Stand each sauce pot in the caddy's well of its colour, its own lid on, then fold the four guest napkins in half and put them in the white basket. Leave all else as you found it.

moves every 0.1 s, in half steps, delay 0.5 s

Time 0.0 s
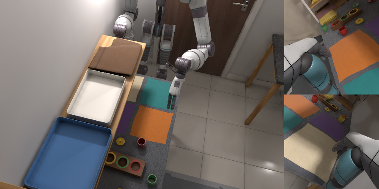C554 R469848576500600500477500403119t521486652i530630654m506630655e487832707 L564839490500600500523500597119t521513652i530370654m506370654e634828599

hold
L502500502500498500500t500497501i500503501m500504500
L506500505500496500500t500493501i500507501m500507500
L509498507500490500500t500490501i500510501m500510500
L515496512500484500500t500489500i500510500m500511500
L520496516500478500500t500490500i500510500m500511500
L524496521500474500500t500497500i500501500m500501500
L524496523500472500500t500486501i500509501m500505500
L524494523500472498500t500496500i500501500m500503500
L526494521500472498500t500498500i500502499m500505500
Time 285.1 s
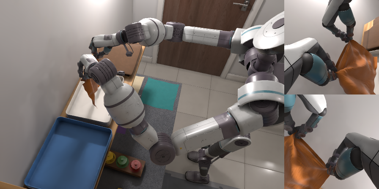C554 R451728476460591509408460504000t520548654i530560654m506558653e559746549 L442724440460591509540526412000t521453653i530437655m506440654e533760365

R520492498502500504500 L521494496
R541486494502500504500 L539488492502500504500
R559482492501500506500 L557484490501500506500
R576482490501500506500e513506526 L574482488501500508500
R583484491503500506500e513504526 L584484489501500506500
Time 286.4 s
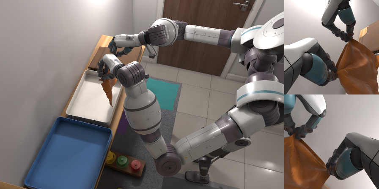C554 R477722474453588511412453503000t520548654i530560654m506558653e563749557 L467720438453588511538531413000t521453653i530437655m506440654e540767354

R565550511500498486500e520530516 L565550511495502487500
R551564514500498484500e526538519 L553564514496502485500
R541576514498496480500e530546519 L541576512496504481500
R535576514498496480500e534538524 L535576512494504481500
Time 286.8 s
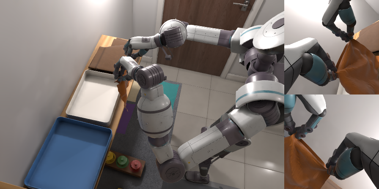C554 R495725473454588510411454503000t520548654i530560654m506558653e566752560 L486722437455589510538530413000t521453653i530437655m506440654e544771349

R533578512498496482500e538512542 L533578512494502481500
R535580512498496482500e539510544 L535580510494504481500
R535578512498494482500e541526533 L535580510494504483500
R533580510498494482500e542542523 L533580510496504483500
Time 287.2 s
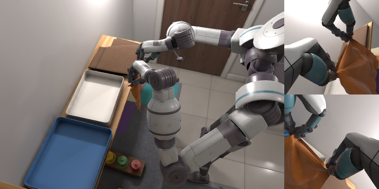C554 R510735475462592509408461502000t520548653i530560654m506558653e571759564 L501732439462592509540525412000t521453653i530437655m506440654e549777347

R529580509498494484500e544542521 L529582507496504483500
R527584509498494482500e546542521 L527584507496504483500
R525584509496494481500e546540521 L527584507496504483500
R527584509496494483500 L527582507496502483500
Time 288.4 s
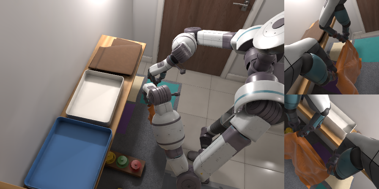C554 R532786481497600501400498492000t519549653i530560654m506559653e598781580 L523783445498600500538501408000t521453653i530437655m506440654e570800342

R565558493496500483500 L565556491496500483500
R563556493498500486500 L563556491496500485500
R557552494497500488500 L555552492495500487500e548518485
R549546495499500490500 L547546493497500490500
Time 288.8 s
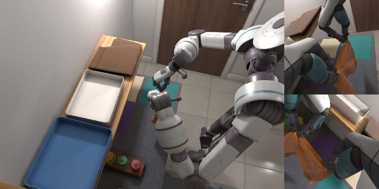C554 R543801480511599497401511492000t519549653i530560654m506559653e607788582 L534798444511599498537494407000t521453653i530437655m506440654e580806340

R532534497499500492500 L533534495499500492500
R520522498 L520522498498500496500
R508510501 L508510499
hold
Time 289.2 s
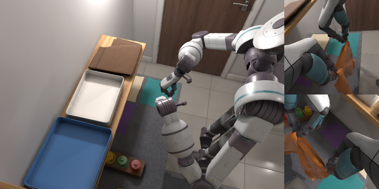C554 R558813478523597494403522491000t519549653i530560654m506559654e616793583 L549810442523597495536487408000t521453653i530437655m506440654e591810335

hold
hold
hold
hold
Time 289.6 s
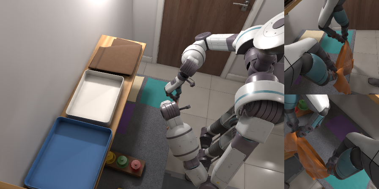C554 R566821477528596493404527491000t519549653i530560654m506559654e622796584 L557818441528596494535484408000t521453653i530437655m506440654e598813333

hold
hold
hold
hold
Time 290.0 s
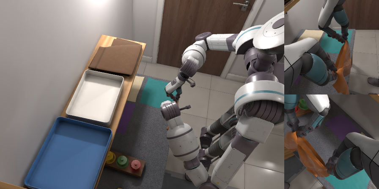C554 R566821478528596493404527491000t519549653i530560654m506559654e623796584 L557818441528596494535484408000t521453653i530437655m506440654e598813333

hold
hold
hold
hold
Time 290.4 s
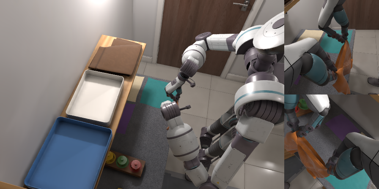C554 R566821478528596493404527491000t519549653i530560654m506559654e623796584 L557818441528596494535484408000t521453653i530437655m506440654e598813333

hold
hold
hold
hold
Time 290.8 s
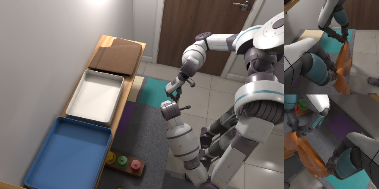C554 R566821478528596493404527491000t519549653i530560654m506559654e623796584 L557818441528596494535484408000t521453653i530437655m506440654e598813333

hold
hold
hold
hold
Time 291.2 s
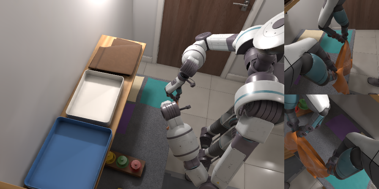C554 R566821478528596493404527491000t519549653i530560654m506559654e623796584 L557818441528596494535484408000t521453653i530437655m506440654e598813333

hold
hold
hold
hold
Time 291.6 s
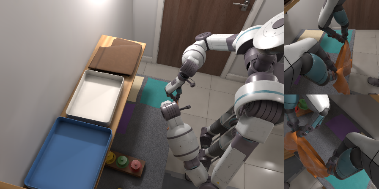C554 R566821478528596493404527491000t519549653i530560654m506559654e623796584 L557818441528596494535484408000t521453653i530437655m506440654e598813333

hold
hold
hold
hold
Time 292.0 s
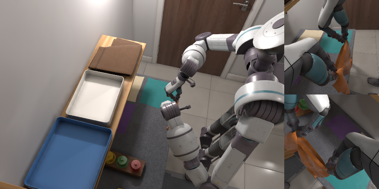C554 R566821478528596493404527491000t519549653i530560654m506559654e623796584 L557818441528596494535484408000t521453653i530437655m506440654e598813333

hold
hold
hold
R492500501 L492500499
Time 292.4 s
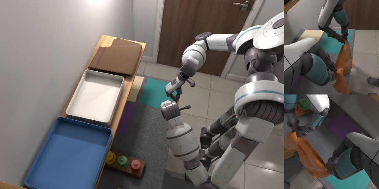C554 R566821478528596493404527491000t519549653i530560654m506559654e623796584 L557818441528596494535484408000t521453653i530437655m506440654e598813333

R485502504502500502500 L486500502500502502500
R475506507502502504500 L473504505502502504500
R465512508501502506500 L465508506503504506500
R459520510503504506500 L459516508503506506500
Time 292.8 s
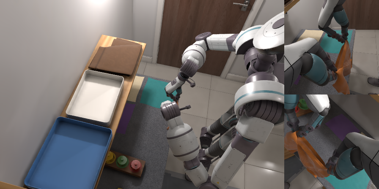C554 R566821478528596493404527491000t519549653i530560654m506559654e623796584 L557818441528596494535484408000t521453653i530437655m506440654e598813333

R457526511503504508500 L457524509503508508500
R457532511503504508500 L459532510503510508500
R461536512503504508500 L461534510503510506500
R461538510503506508500 L459534510503508506500e496508516
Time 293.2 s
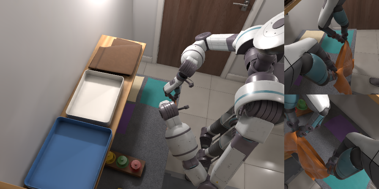C554 R563822478526596494404526492000t519549653i530560654m506559654e622796584 L554819442526596494534485407000t521453653i530437655m506440654e597813334

R461536510503506508500 L459532510503508508500e498510516
R461538510503506508500 L459534510503508508500
R461538510503506508500e500506496 L459534510503508508500
R461540510503506508500e501506494 L461536510503508508500
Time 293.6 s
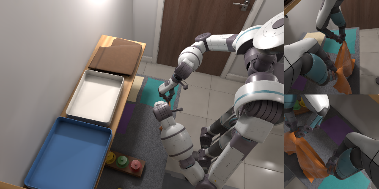C554 R554828480522598495402521495000t519549653i530560654m506559654e622797583 L545825444522598495529489405000t521453653i530437655m506440654e595813336

R461538510503506510500e503510492 L461536510503508510500
R463540508503506510500e505512490 L461534508503508510500
R465542508503506508500 L463536508503508508500
R463540510503506508500 L463534510503508508500
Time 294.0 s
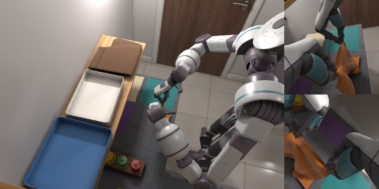C554 R546836482517599496401517500000t520549653i530560654m506559653e623799582 L537832447517599496524492403000t521453653i530437655m506440654e594814339

R463540510503506508500 L463536510503506508500
R465542508503506510500 L461536510501506508500
R467542508503506508500 L463536508501506508500
R469544509501506508500 L467536508501508508500
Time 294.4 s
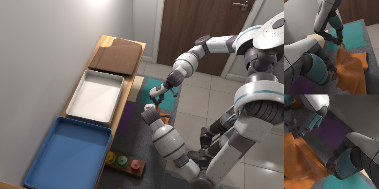C554 R538845484511599498401511504000t520549653i530560654m506559653e623801580 L529840449511599498519496402000t521453653i530437655m506440654e593815341

R467544508501506508500e501510488 L469536509501508506500
R469548507501506506500e499512488 L469538509501506506500
R471546507501506506500e500514486 L469538509501504506500
R477544508501504506500 L475536507502504504500
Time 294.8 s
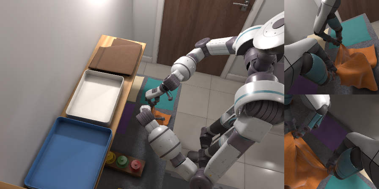C554 R531853486506600499401506509000t520549653i530560654m506559653e624804577 L521847451506600499514498401000t521453653i530437655m506440654e591816345

R479536506501504506500 L477528508502504504500
R485526504 L485520504
R490518501 L494514503500502502500
L496504502
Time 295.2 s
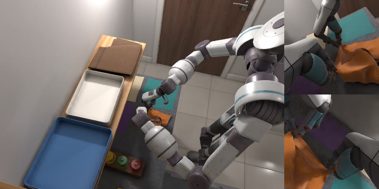C554 R524863487502600500401502513000t520549653i530560654m506559653e624806574 L514856453502600500510499400000t520453653i530437655m506440654e589817348

L498502500
R500502502
hold
hold
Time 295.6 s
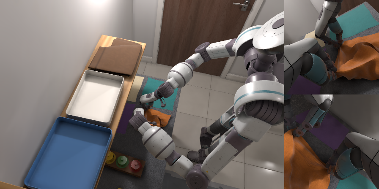C554 R521870488499600500401499515000t520549653i530560654m506559653e624809572 L510861454500600500507500400000t520453653i530437655m506440654e588818351

hold
hold
L500498498
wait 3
L500502502
L498504502500502500500
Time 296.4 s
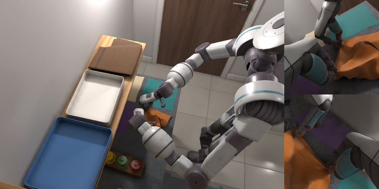C554 R521870488499600500401499515000t520549653i530560654m506559653e624809571 L510862454499600500507500400000t520453653i530437655m506440654e588818351

L498508504
L497512506500502500500
L497516508500504500500
L495518510500504500500
L495520510500504498500
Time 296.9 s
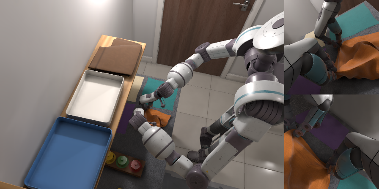C554 R521870488499600500401499515000t520549653i530560654m506559653e624809571 L510862454499600500507500400000t520453653i530437655m506440654e588818351

R498502500500502500500 L497520510500504498500
L497518510500504500500
L497518510
L497518510502504500500
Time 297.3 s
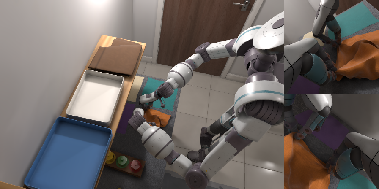C554 R521870488499600500401499515000t520549653i530560654m506559653e624809571 L510865455499600500505500400000t520453653i530437655m506440654e588818353

L497516508
L497510506
L498506502
hold
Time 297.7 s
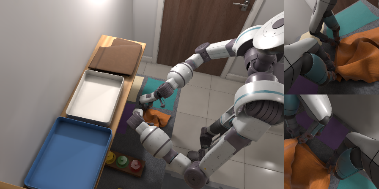C554 R521870488499600500401499516000t520549653i530560654m506559653e624810571 L509869457500600500502500400000t520453653i530437655m506440654e586819355

hold
L496506496t504470487i498519491
L495506489t503482493i499508496m500500498
L494504485t501505499i499487500m499487500
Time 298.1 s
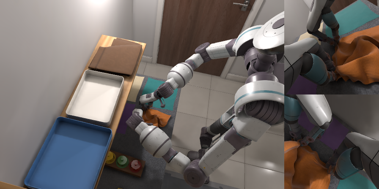C554 R521870488499600500401499516000t520549653i530560654m506559653e624809571 L508871459500600501500501400000t520453653i530437655m506440654e586820357

L494504483t500523501i497474501m499473502
L494504485t501527501i498474500m500477500
L495502487t500523501i498476500m500487500
L497504488t500515500i497485499m500490499
L496504485t500511500m500494500
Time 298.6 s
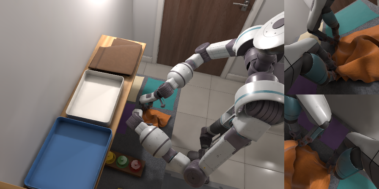C554 R521870488499600500401499516000t520549653i530560654m506559653e624810571 L508871458500600501500501400000t522452653i534438654m506439654e586819357

L496504485i500502500m500496500
L496504485t499506500i501506501
L496502485t500495500i501501500m500502499
L496502483t500485499i501503500m500504499
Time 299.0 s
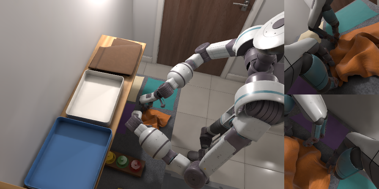C554 R521870488499600500401499516000t520549653i530560654m506559653e624810571 L507871455500600501500501400040t522472653i530410654m506414654e586819355

L496504485t501478497i500507499m500506499
L495504487t500480497i500509499m500505499
L495502487t500489498m500504499
L495502487t500499501i500503500m500503500
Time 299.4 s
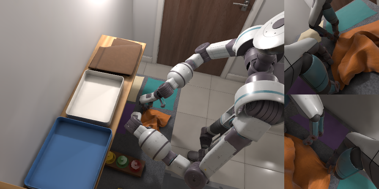C554 R521870488499600500401499516000t520549653i530560654m506559653e624810571 L506871453500600501500501400052t522480652i529406654m506408654e586818354

L497502492t499505502i500501500
L498502496500502500500t499505502m500502501
Lt499504501
Lt500503501i500501500
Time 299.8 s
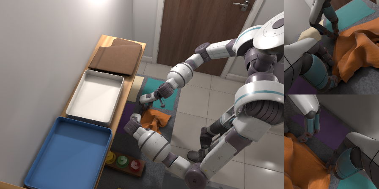C554 R521870488499600500401499516000t520549653i530560654m506559653e624810571 L505872450500600501500501400027t523460650i529411654m506414653e586818352

Lt500504501
Li500500501
L500502500t500504501
L500498500500498500500
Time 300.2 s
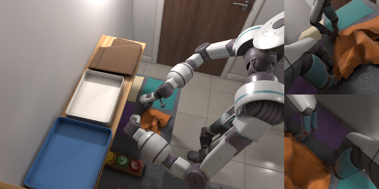C554 R521870488499600500401499516000t520549653i530560654m506559653e624810571 L505872448500600502500502400026t522461652i530411654m506417653e586817351

L500494500500496500500
L502484500500492500500m500500501
L502474498500488500500
L504470496500482500500t500506501i500501500m500495501e519506490
L506470497500476500500t500510501i500498500m500491500
L509476495500472500500t500509500
